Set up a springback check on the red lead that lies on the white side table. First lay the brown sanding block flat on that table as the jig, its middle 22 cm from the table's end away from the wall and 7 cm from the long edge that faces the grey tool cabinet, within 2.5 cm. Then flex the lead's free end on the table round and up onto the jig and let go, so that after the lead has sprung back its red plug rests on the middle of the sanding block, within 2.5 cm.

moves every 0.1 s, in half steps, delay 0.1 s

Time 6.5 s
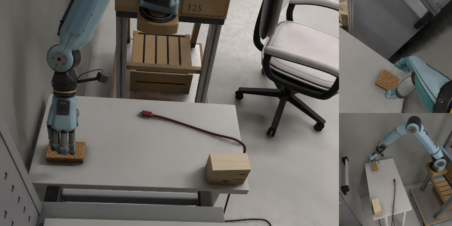C552 R446719391500600501501501400080t515499624i521594626m504594625r488595622l472595607e485603474

R474518495
R487508497
hold
hold
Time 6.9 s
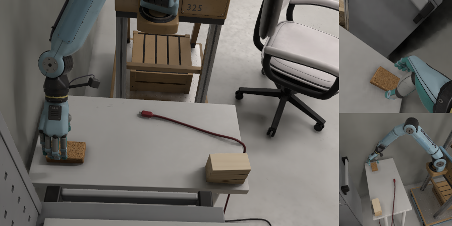C552 R442722390500600500501500400080t515499624i521594626m504594625r488595622l472595607e482605472

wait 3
R503494503
hold
hold
R501496502
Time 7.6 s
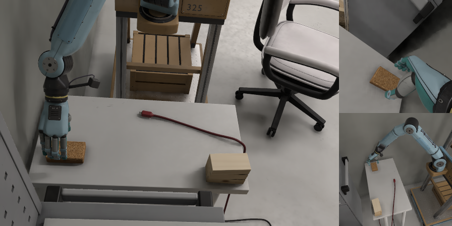C552 R442722390500600500501500400080t515499624i521594626m504594625r488595622l472595607e482605472

R501496502
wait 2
R501510502t500503500i500498500m500498500r500498500l501498501
R503522503t500504501i500499500m500499500
R503536503t500509501i500497500m500498500r500498500
R501540504t500501500i500499500
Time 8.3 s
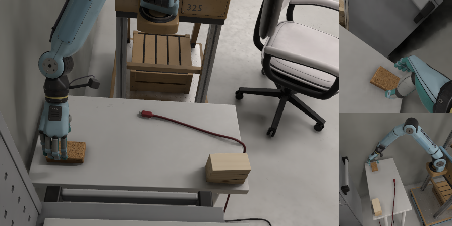C552 R442723390500600500501500400077t515501624i521593626m504593625r488593622l472594607e482606471

R501540502t500503500i500499500
R501536502t500496499
R501528502
R501520502
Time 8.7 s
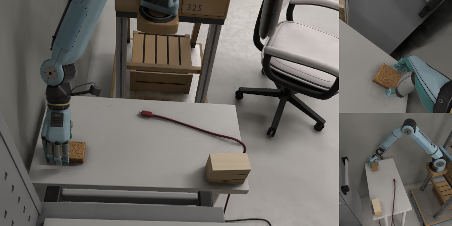C552 R442731390500600500501500400073t515504624i521592626m504592625r488593622l473593608e478609468

Rt500499500
hold
hold
hold
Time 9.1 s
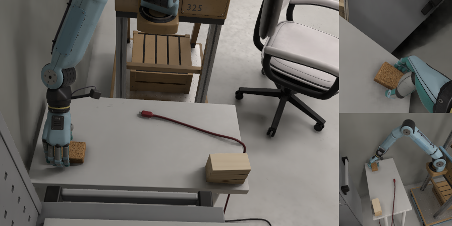C552 R442733390500600500501500400075t515502624i521592626m504592625r488593622l473593608e478610468

Rt500504500i500498500m500497500r500497500l500497501
Rt500508500i500494500m500493500r500493500l500494502
Rt500511500i500491500m500490500r500490500l500491501
Rt500505500i500489500m500490500r500489500l500494500
Rt500504500i500496500m500495500r500495500l500496500
Rt500504500i500500499m500500499r499500500l500497500
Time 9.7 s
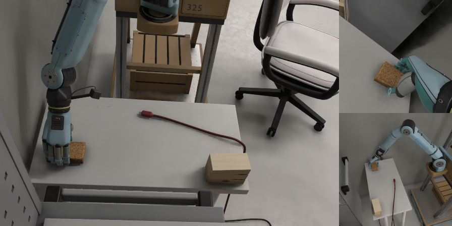C552 R442733390500600500501500400059t515509624i521583626m504583625r488583622l473584609e478610468

R501498502t500515499i500498499m500500499r500499500
Rt501522498i500493500m500497500
Rt501521498i500491500m500495500
Rt500521497i500488499m500492499l500499500
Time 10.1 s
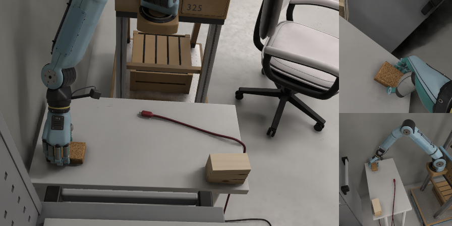C552 R442733390500600500501500400058t516511624i521584625m504584625r487583622l473581609e477610468

hold
Rl500499500
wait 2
R505484503
R511472501e519486507
R529464499
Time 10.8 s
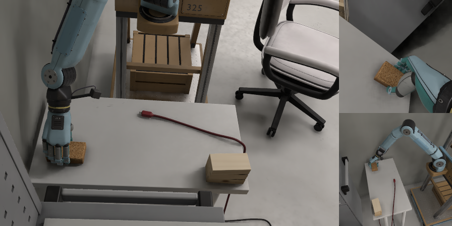C552 R443732390500600500501500400057t516512624i521583625m504584625r487583622l473580609e478610468

R549466497
R576474496
R600482494
R618492493
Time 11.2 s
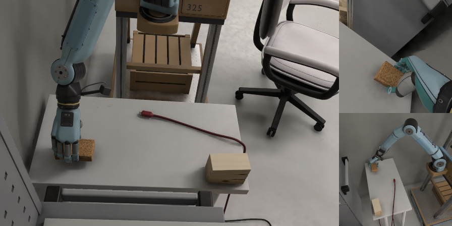C552 R452728390500600500501500400057t516512624i521583625m504583625r487583622l473580609e483606470

R628496493t499521497
R630498492
R632498492
R632498492
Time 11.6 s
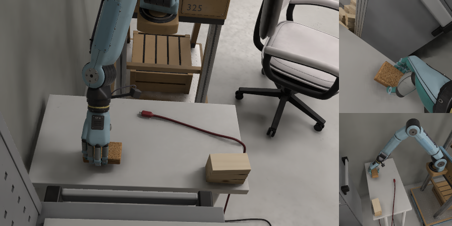C552 R473727388500600500501500400057t515512624i521583625m504584625r487583622l473580609e492603472

R634498491
R633496494
R633496494
R630496492
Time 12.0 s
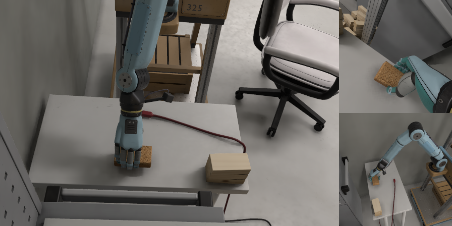C552 R496727386500600500501500400057t515512624i521583625m504584625r487583622l473580609e506601471

R628498491
R616500492e580508504
R602500494e568508505
R579506495e558512501
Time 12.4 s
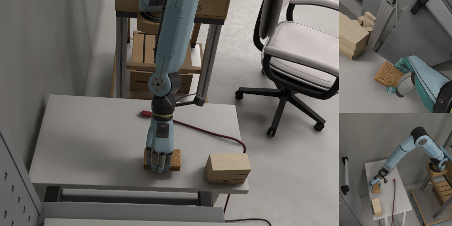C552 R520727385500600500501500400057t515512624i521583625m504584625r487583622l473580609e525602472

R562512498e553516498
R541520499e545520492
R523522500e537520490
R511524501e528520488
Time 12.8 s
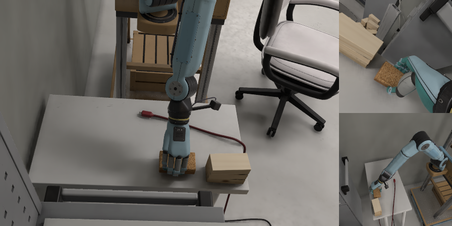C552 R528730384500600500501500400057t515512624i521583625m504584625r487583622l473580609e532604472

R504518501e520516490
R502510501e513510494
Re505504497
hold
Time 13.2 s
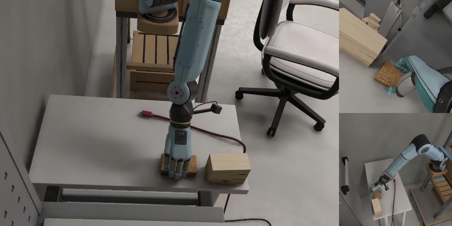C552 R529733384500600500501500400057t515512624i521583625m504583625r487583622l473580609e536607470

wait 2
Rt499511499i500494500m500496500r500498500
R501498502t500499500i500499500m500499500r500499500
Ri500501500m500501500r500501500l500501500
hold
Rt500501500i500501500m500502500r500502500l500502500
Rt500499500i500502500r500502500l500502500
Rt500495500i500505500m500505500r500505500l500505500
Rt500493500i500506500m500505500r500505500l500507500
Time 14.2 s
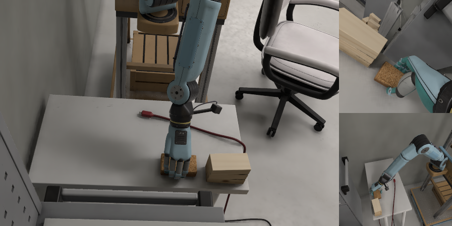C552 R529734384500600500501500400062t515509624i521585625m504586625r487585622l473582609e536607470

Rt500495500i500503500m500503500l500506500
Rt500498500
Rl500503499
R501496502
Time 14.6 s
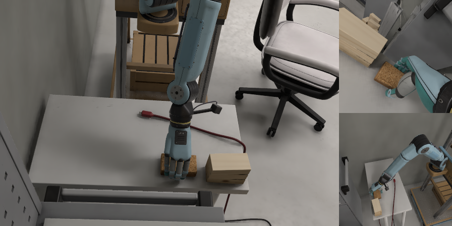C552 R529734384500600500501500400072t515503624i521590625m504590625r487590622l472590609e536607470

R501486502
R501470502
R497450505
R491432513500502500500
R479432537500506500500
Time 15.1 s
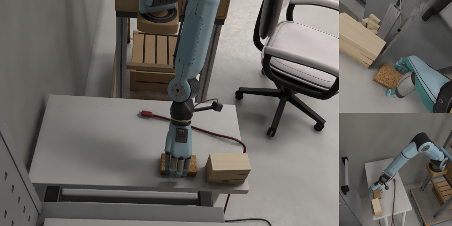C552 R529730384500600500501500400072t515503624i521590625m504590625r487590622l472592608e533605472

R461450570500510500500
R448474601500514500500e525460570
R440488615500516500500e537468569
R435494621500518500500e534472565
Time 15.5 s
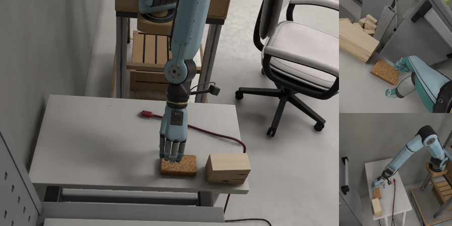C552 R523721394500600500496500400072t515503624i521590625m504590625r487590622l472592608e531596482

R433496621500518500500e527474561
R434500619500518500500e522478552
R437508614500516500500e527488538
R446516601e528498521
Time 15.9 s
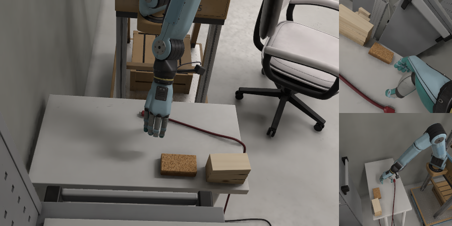C552 R512720414500600500486500401072t515503624i521590625m504590625r487590622l472592608e536592493

R456524584501506502500e525508502
R467524563e518510489
R477522545e510510485
R485514529e505508488
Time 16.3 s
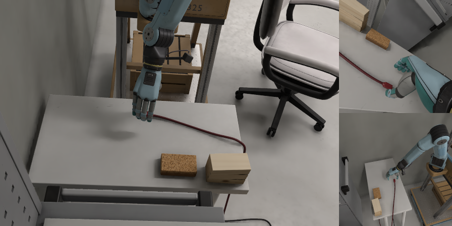C552 R503724429500600499481499402072t515503624i521590625m504590625r487590622l472592608e540592495

Re502506493
hold
hold
hold
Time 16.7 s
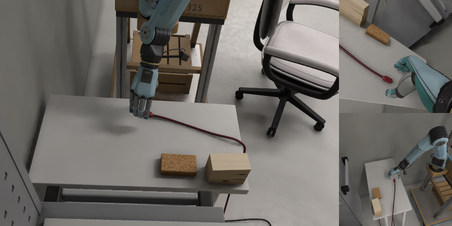C552 R502726433500600500481500402072t515503624i521590625m504590625r487590622l472592608e541593493

R501498502
hold
R499500502
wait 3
R501502502500498500500t500502500i500497500m500498500r500499500l500498501
R501506502500496500500t500505500i500494500m500495500r500495500l500495501
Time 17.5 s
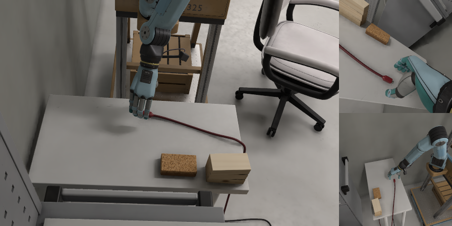C552 R501726433500600500481500402072t515503624i521590625m504590625r487590622l472592608e541594493

R502510501500492500500t500508500i500491500m500492500r500492500l500492501
R502512501500490500500t500510500i500490500m500490500r500490500l500491500
R502514501500486500500t500511500i500489500m500489500r500489500l500490500
R502518501500486500500t500511500i500489500m500489500r500489500l500490500
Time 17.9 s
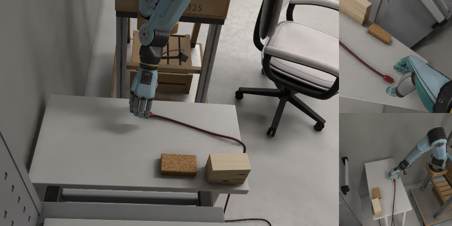C552 R502728433500600500484500401056t515511624i521581625m504582625r487582622l472583610e541595491

R502522501499488498500t500509500i500495500m500495500r500495500l500496500
R502526501499492498500t500503500i500497500m500496500r500496500l500496500
R500526500t500503500i500499500
R500522500500498500500t500503499i500497499m500497499
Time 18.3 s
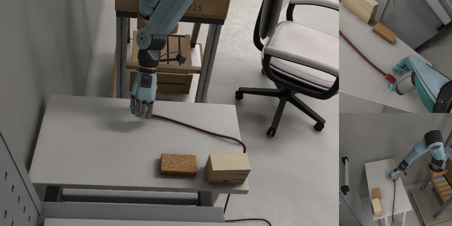C552 R502732433500600500492500400036t515522625i521572625m504572625r487573622l472575609e542598485

R500516500t500501500i500499500m500499500
R501512502t500502500m500499500
Rt500506499i500498500m500498500
Rt499500500i500500501m500501500
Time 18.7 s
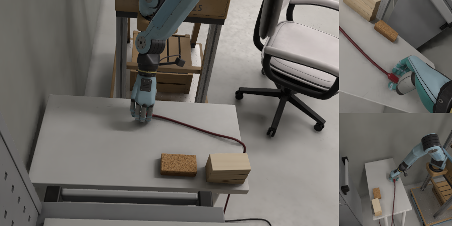C552 R502735433500600500492500400032t515523624i521570625m504570625r487571622l472573610e544602481

Rt500498500i500501500m500501500
hold
hold
hold
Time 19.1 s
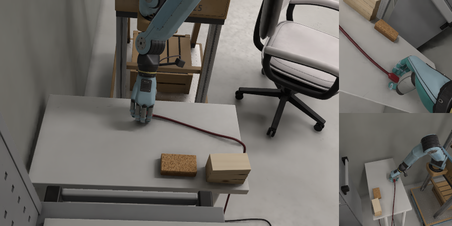C552 R502736433500600500492500400032t515523624i521570625m504570625r487571622l472573610e545603481

Rt500503500i500497500m500497500r500496500l500497500
Rt500507500i500493500m500493500r500492500l500494500
Rt500510500i500490500m500490500r500489500l500491500
Rt500510500i500490500r500494500l500495500
Rt500505499i500498500m500499500r500495499l500494500
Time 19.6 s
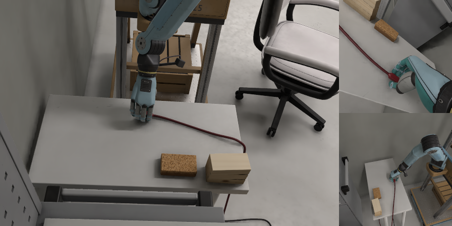C552 R502736433500600500492500400020t515529624i521564625m504564625r487564622l472567610e545603481

Rt501513495i499494497m500498498
Rt502522491i499489495m501495497r500498500
Ri499488495m501494497
Rt502520492i500486495m500492497r500498500l500498500
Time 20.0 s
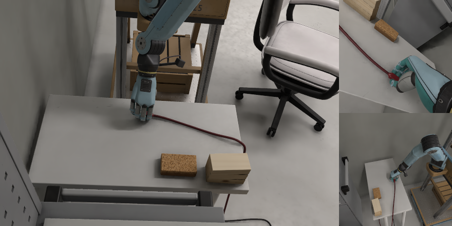C552 R502736433500600500492500400013t515535623i521563625m504562625r487559622l472561610e545603481

Rm500492497
Rt502519493
hold
hold
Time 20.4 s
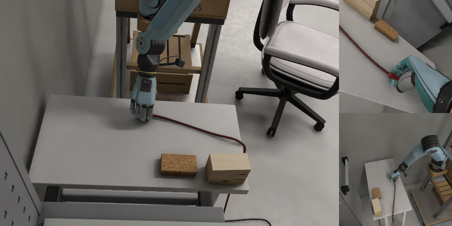C552 R502736433500600500492500400013t515534623i521563625m504562625r487558622l472559610e545603481

R501490498500494500500
R502482491500488500500
R506472484500480500500
R509466479500474500500
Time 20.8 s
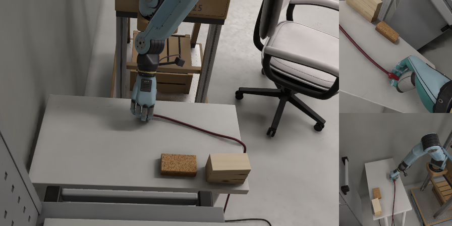C552 R502734432500600500497500400013t515534623i521563625m504562625r487558622l472559610e544602481

R513462472500466500500
R514462465500460500500
R515466463500456500500
R515472463500454500500
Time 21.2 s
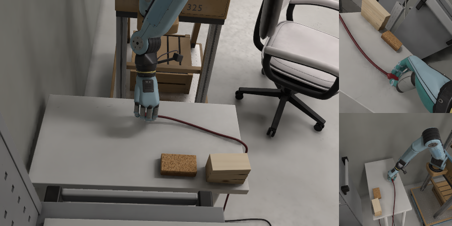C552 R505729427500600500517500401013t516534623i522562625m504562625r487557621l472559610e537597484

R515478463500452500500t502519493i499490497m500491497r500499500l501499500
R516482460499452498500i499488496m500491497
R518484458499452498500
R521486455499452498500i499485495m501489496r500498500l500499500
